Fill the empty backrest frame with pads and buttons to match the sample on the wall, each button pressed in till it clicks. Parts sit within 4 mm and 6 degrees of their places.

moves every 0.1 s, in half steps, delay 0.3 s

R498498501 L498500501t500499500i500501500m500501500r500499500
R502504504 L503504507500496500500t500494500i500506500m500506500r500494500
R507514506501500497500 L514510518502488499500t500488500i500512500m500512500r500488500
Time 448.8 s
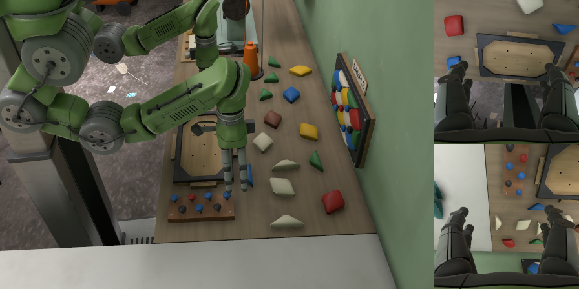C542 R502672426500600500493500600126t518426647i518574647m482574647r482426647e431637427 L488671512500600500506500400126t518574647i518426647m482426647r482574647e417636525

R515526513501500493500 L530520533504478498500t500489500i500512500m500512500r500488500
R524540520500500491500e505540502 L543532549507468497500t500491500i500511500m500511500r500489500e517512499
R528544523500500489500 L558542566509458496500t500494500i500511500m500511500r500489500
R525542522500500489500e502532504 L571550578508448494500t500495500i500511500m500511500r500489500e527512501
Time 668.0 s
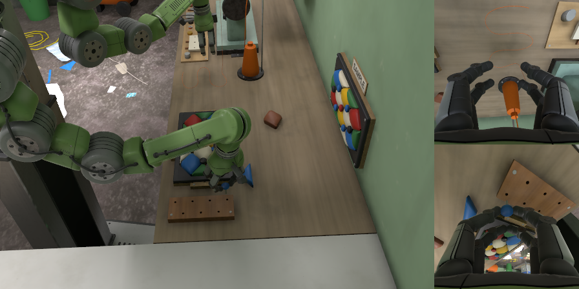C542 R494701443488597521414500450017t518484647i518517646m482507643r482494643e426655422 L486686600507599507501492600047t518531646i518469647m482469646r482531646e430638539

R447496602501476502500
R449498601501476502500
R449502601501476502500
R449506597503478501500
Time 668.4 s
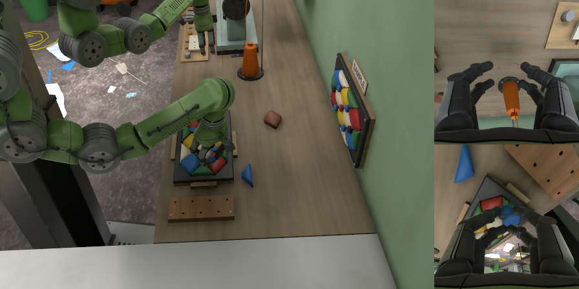C542 R484695464485597518423500436017t518484647i518517646m482507643r482494643e422653428 L486686600507599507501492600047t518531646i518469647m482469646r482531646e430638539

R457512580503482501500
R468518560503486501500
R480524533502492499500
R491522510
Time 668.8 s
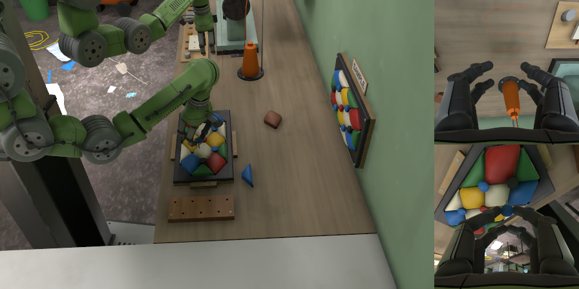C542 R473696486482597515436499423017t518484647i518517646m482507643r482494643e421653436 L486686600507599508501492600047t518531646i518469647m482469646r482531646e430638539

R498514501
hold
R498500496
hold
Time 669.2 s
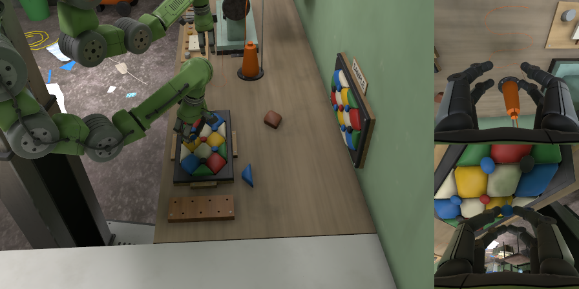C542 R470701492481597514440500420017t518484647i518517646m482507643r482494643e420655440 L486686600507599507501492600047t518531646i518469647m482469646r482531646e430638539

hold
hold
R491500489
R485502480
R486504482
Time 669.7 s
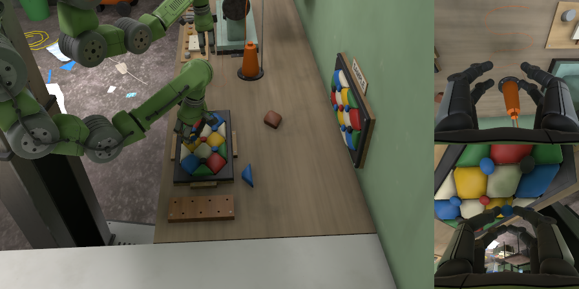C542 R470702492481597515440500420017t518484647i518517646m482507643r482494643e420656439 L486686600507599507501492600047t518531646i518469647m482469646r482531646e430638539

R491508489
R494514496
R497518499
R497520499
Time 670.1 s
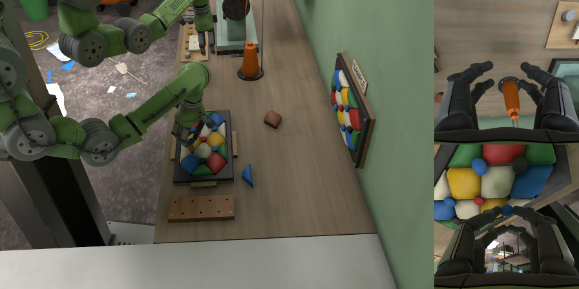C542 R468702490481597515440500420017t518484647i518517646m482507643r482494643e417657437 L486686600507599507501492600047t518531646i518469647m482469646r482531646e430638539

R497520499
R497516499
R497512499
R499510498
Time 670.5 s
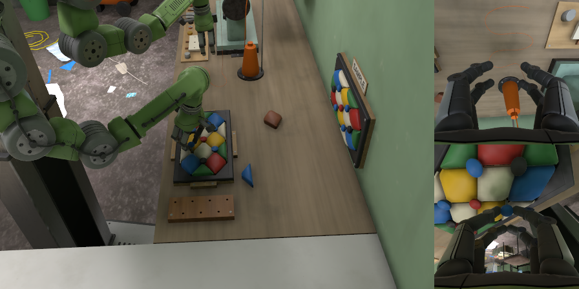C542 R467706489481597515440500420017t518484647i518517646m482507643r482494643e416658437 L486686600507599507501493600047t518531646i518469647m482469646r482531646e430638539

R499508498
hold
R497500499
hold
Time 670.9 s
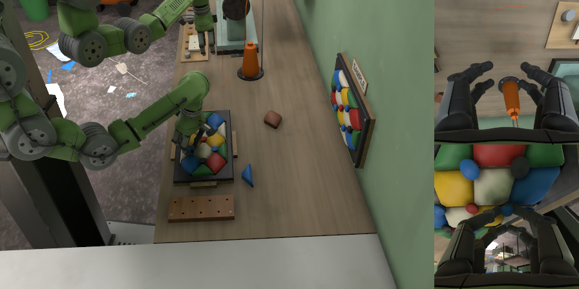C542 R467710489481597514440500420017t518484647i518517646m482507643r482494643e416659437 L486686600507599507501492600047t518531646i518469647m482469646r482531646e430638539

hold
Rt500507497i500489496m500498499r500502499
Rt500502499i500496499m500499500r500501500
R497498499t500499500i500501500m500501500r500499500
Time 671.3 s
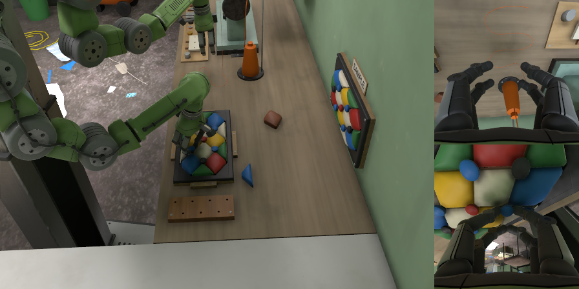C542 R467710489481597515440500420017t518484646i518518647m482507643r482494643e416659437 L486686600507599507501492600047t518531646i518469647m482469646r482531646e430638539

Rt500499500m500502500r500498500
Rt500499500i500502500m500502500r500498500
Rt500498500i500502500m500503500r500497500
Rt500497500i500503500m500503500r500497500
Rm500504501r500496501
Ri500500499m500506502r500493502
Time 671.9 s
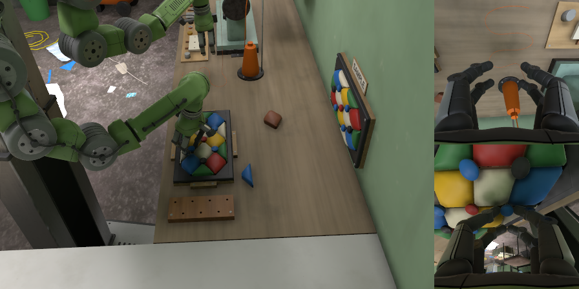C542 R467710489481597515440500420021t518482647i518520647m482509643r482492643e416659437 L486686600507599507501492600047t518531646i518469647m482469646r482531646e430638539

Ri500499500m500507503r500492503
Rm500506502r500493502
Rm500505501r500495501
Rm500503501r500497501
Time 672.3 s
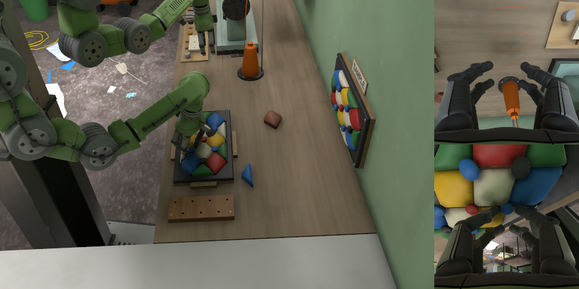C542 R467710489481597515440500420026t518480647i518522647m482513644r482488644e416659437 L486686600507599507501492600047t518531646i518469647m482469646r482531646e430638539

hold
hold
R498490496t500505500i500494500m500496500r500505500
R498484496m500495500
R497484499t500505500i500494500m500495500r500505500
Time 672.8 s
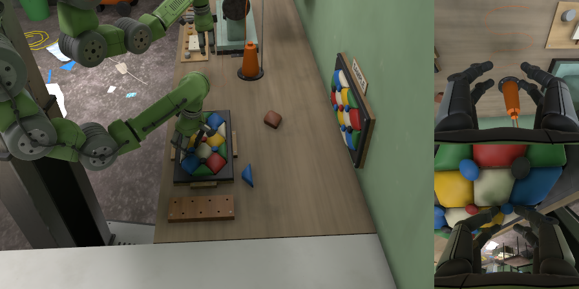C542 R467710489481597515440500420025t518479647i518521647m482520646r482480646e416659437 L486686600507599507501492600047t518531646i518469647m482469646r482531646e430638539

R497488499t500505500i500494500m500495500r500505500
R497492497t500505500i500494500m500495500r500505500
Rt500505500m500495500r500505500
Rt500502499i500496498m500497499r500503499
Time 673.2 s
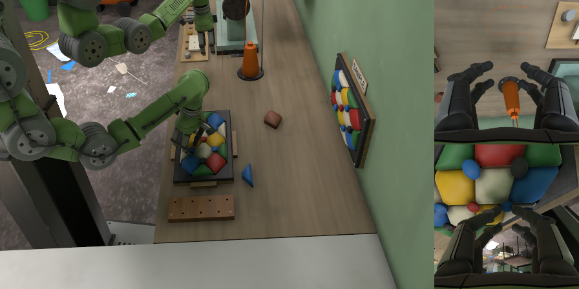C542 R467708489481597515440500420015t518484647i518516647m482516647r482484647e416659437 L486686600507599507501492600047t518531646i518469647m482469646r482531646e430638539

R499502498t500506498i500491497m500492497r500508497
R499508498t500501500i500499500m500499500r500501500
R497510499i500502501m500500501
R497512499
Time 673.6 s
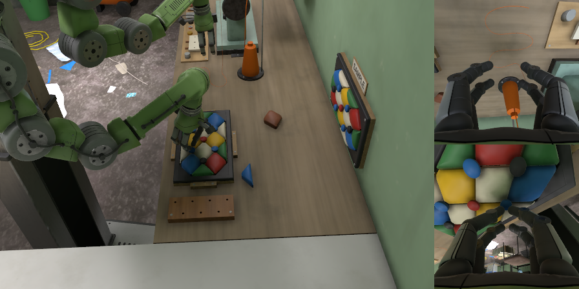C542 R467707489481597515440500420004t518490647i518510647m482511646r482489646e416659437 L486686600507599507501492600047t518531646i518469647m482469646r482531646e430638539

R497516497
Ri500505503
hold
R497512499t500499500i500506504
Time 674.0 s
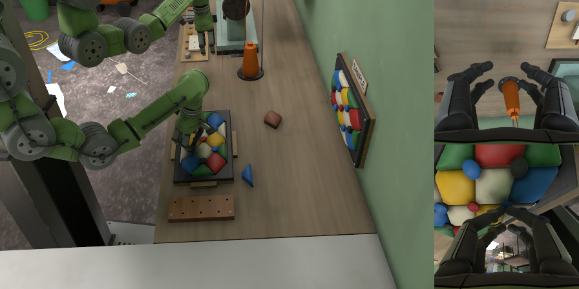C542 R467708489481597515440500420000t518491646i518506644m482509646r482491646e416659437 L486686600507599507501492600047t518531646i518469647m482469646r482531646e430638539

Ri500507505
R497510497i500507505
R497498497i500508505
R497484497i500508505
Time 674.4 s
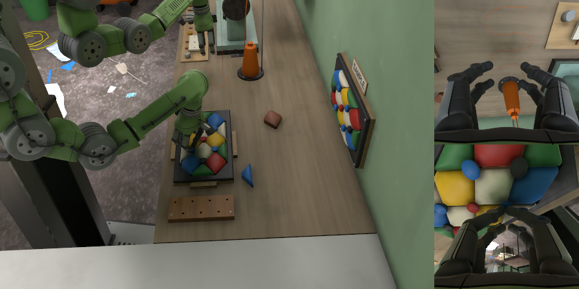C542 R467708489482597514439501420000t518491646i518507644m482510647r482491646e416659437 L486686600507599507501492600047t518531646i518469647m482469646r482531646e430638539

R497470499
R497460499t500497500i500501499m500503500r500497500
R502466499495504498500t500492500i500504498m500509500r500491500
R511470504488510492500t500487500i500510498m500514500r500486500
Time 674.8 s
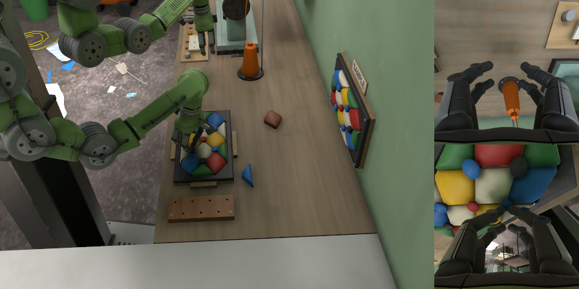C542 R467707489481597514440500420007t518490647i518513648m482510647r482491646e416659437 L486686600507599507501493600047t518531646i518469647m482469646r482531646e430639540

R520462511478516486500t500484500i500515499m500517500r500482500
R529452516470522481500t500482500i500518499m500518500r500481500
R537440519464528472500t500482500i500519499m500519500r500481500
R539432520461532467500t500482500i500519500m500519500r500481500
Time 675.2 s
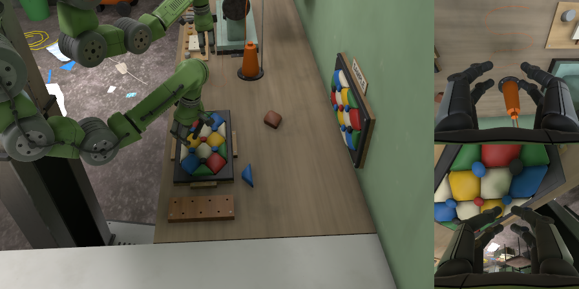C542 R469700489484598511437498423019t518482647i518517647m482517647r482484646e417656438 L486685599507599508501492600047t518531646i518469647m482469646r482531646e430638539

R534438518468530466500t500482500i500519500m500519500r500481500
R526450515474522472500t500482500i500519500m500519500r500481500
R518466507483516481500t500482500i500519500m500519500r500481500
R511478504490510487500t500481500i500519500m500519500r500481500
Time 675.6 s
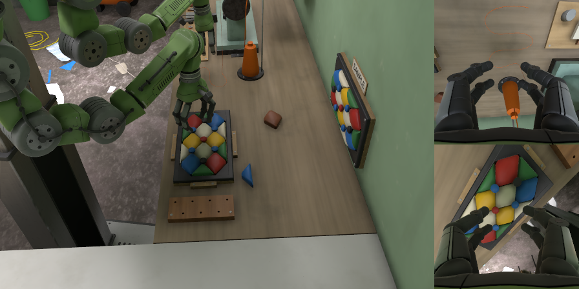C542 R477688493503599486421494438062t518460647i518539647m482538647r482461647e421646449 L486686600507599507501492600047t518531646i518469647m482469646r482531646e430638539

R504488500494504492500t500488500i500514499m500515499r500485499
Rt500491499i500508499
Rr500497500e500478500
Rt500499500m500501500
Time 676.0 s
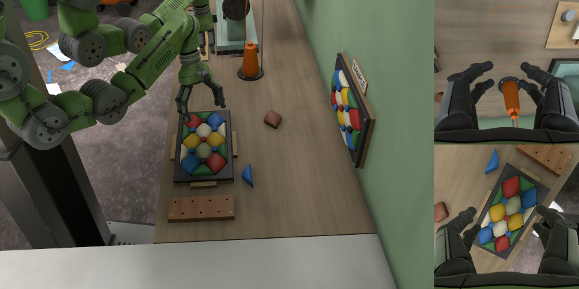C542 R482679495516595471413499450109t519437647i518562647m482562647r482438647e423639456 L486686600507599507501492600047t518531646i518469647m482469646r482531646e430638539

Ri500501500
Re500484500 Le501502502
hold
hold
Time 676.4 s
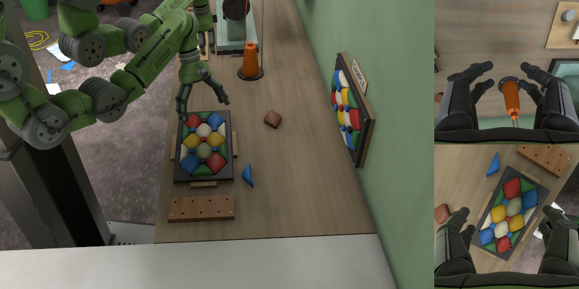C542 R483679495517594470413500450126t519428646i518570646m482570646r482429647e423639457 L486686600507599507501492600047t518531646i518469647m482469646r482531646e430638539

hold
R500502504505510496500t500503500i500496500m500497500r500502500
R499510512508520494500t500505500i500494500m500495500r500505500
R498518521516530491500m500495500
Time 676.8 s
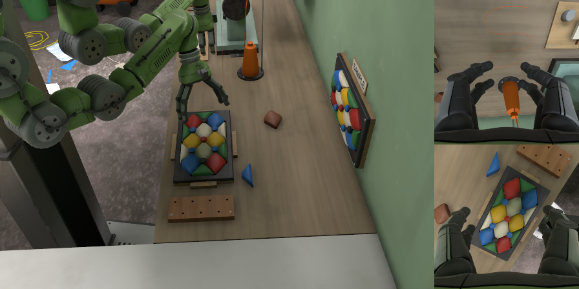C542 R483679495517594470413500450125t519429647i518571646m482570647r482430647e422637456 L486686600507599507501492600047t518531646i518469647m482469646r482531646e430639539

R500524529520540487500t500503500i500495500m500495500r500504500
R500530535526552484500t500502500i500495500m500495500r500504500
R500536539530562484500t500502500i500495500m500495500r500504500
R499538542532566488500t500503500i500495500m500495500r500504500
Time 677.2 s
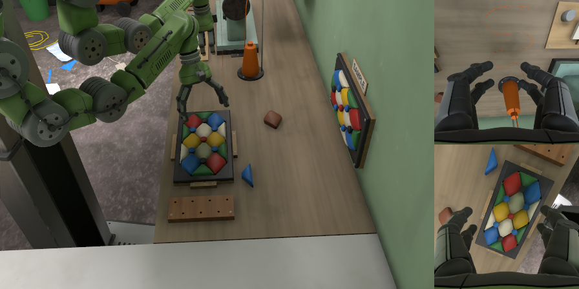C542 R483681498517595474407506463115t519434647i518565646m482566647r482434647e423639457 L486686600507599507501492600047t518531646i518469647m482469646r482531646e430639539

R500538544532566488500t500503500i500494500m500495500r500504500
R500538544535568489500t500503500i500494500m500495500r500504500
R500538544536568493500t500503500i500494500m500495500r500504500
R500538544535566495500t500504500i500494500m500495500r500504500
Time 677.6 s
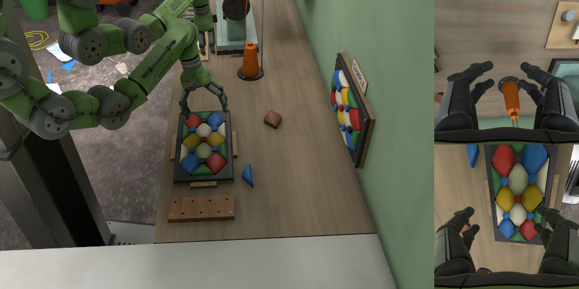C542 R483690507518597486402519509107t519437647i518560646m482560647r482439647e423646458 L486686600507599507501492600047t518531646i518469647m482469646r482531646e430639539

R499538542534564498500t500504500i500494500m500495500r500504500
R498534536529556500500t500504500i500494500m500495500r500504500
R500524529524544500500t500504500i500494500m500495500r500504500
R499516518518530501500t500504500i500494500m500495500r500504500
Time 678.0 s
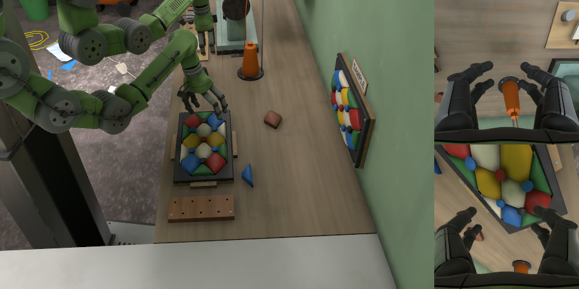C542 R484698518520598500422516560096t519441647i518553646m482554647r482443647e423650459 L486686600507599507501492600047t518531646i518469647m482469646r482531646e430639539

R498510510512518501500t500504500i500494500m500495500r500504500
R498504505t500504500i500495500m500495500r500504500
Rt500504500i500495500m500495500r500504500
R497498499502500499500t500505500i500495500m500495500r500504500
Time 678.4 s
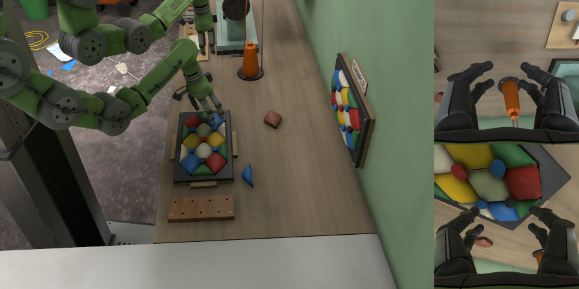C542 R484704525521597510448502585084t519446647i518546646m482548647r482448647e422651459 L486686600507599507501492600047t518531646i518469647m482469646r482531646e430639539

Rt500505500i500495500m500495500r500505500
Rt500504500i500495500m500495500r500505500
Rt500504500i500495500m500495500r500505500
Rt500504500i500495500m500495500r500505500
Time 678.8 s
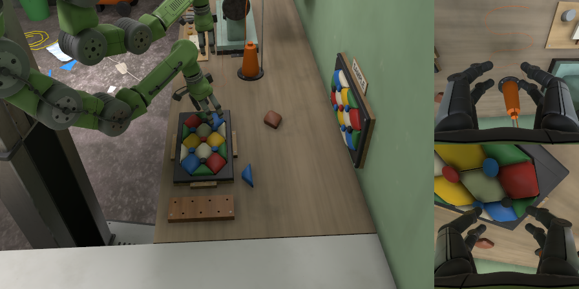C542 R484705526521597512451500587073t519451647i518540646m482543647r482452647e422652458 L486686600507599507501492600047t518531646i518469647m482469646r482531646e430639539

Rt500504500i500495500m500495500r500505500
R499500498t500505500i500495500m500495500r500505500
Rt500505500i500495500m500495500r500505500
R497500499t500505500i500495500m500495500r500505500
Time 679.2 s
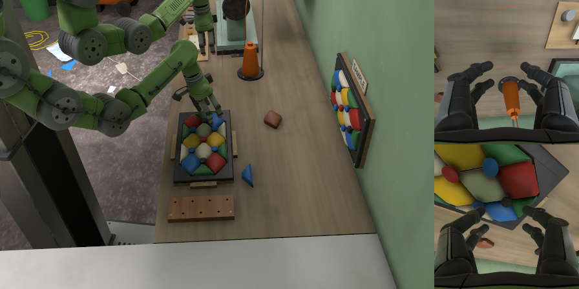C542 R484705525521597512451500587062t518457647i518534646m482537647r482458647e422652458 L486686600507599507501492600047t518531646i518469647m482469646r482531646e430639539

Rt500505500i500495500m500495500r500505500
R497500497t500505500i500495500m500495500r500505500
Rt500506500i500495500m500495500r500505500
R499500498t500506500i500495500m500495500r500505500
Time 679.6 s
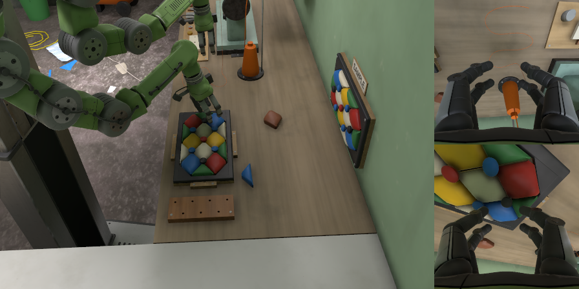C542 R484705525521597512451500587050t518462647i518529646m482532647r482463647e422652458 L486686600507599507501492600047t518531646i518469647m482469646r482531646e430639539

Rt500506500i500496500m500495500r500505500
R497500499t500506500i500496500m500495500r500506500
Rt500506500i500496500m500495500r500506500
R497500499t500506500i500496500m500495500r500506500
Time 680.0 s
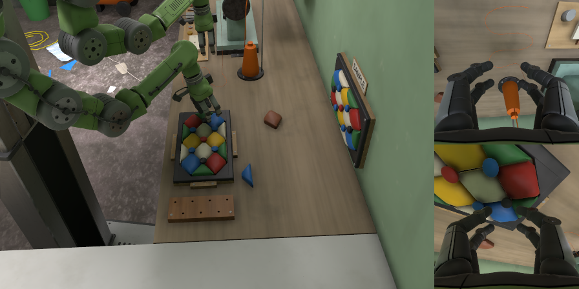C542 R484706525521597512451500587038t518469647i518523646m482526647r482469647e422652458 L486686600507599507501492600047t518531646i518469647m482469646r482531646e430639539

Rt500506500i500496500m500495500r500506500
R497500497t500506500i500496500m500495500r500506500
Rt500506500i500496500m500495500r500506500
R499500498t500506500i500496500m500495500r500506500
